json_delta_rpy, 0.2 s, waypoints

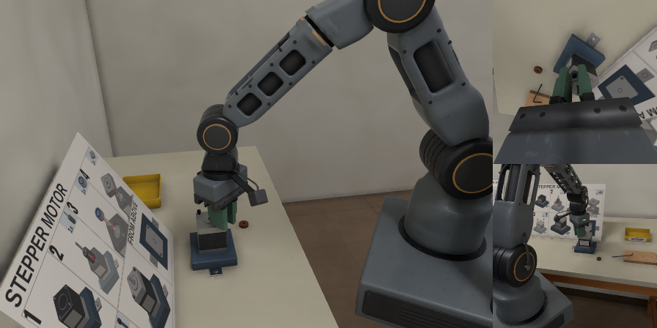R 451 169 100, -1 0 -100, 22 97 0, 14. Base. Camera 138 733 560, 37 -80 -47, -91 -42 -1

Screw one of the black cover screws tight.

{"arm": {"position": {"x": 0.4, "y": 0.1, "z": 0.3}, "rotation": {"roll": 0.0, "pitch": 0.0, "yaw": 21.5}, "grip": 0.00}, "base": {"forward": 0.2, "left": 0.0, "turn_left": 0.0}}
